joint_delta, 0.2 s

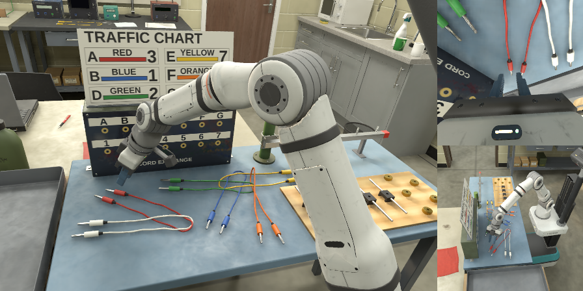R joints -27 29 95 20 34 -42, 610 334 928, 25 35 -90, -82 58 0, 27. Torso joints 407. Base. Camera -108 362 1464, 79 -33 -52, -34 -94 8

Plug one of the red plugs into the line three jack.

R501502500505498493500 B500500500
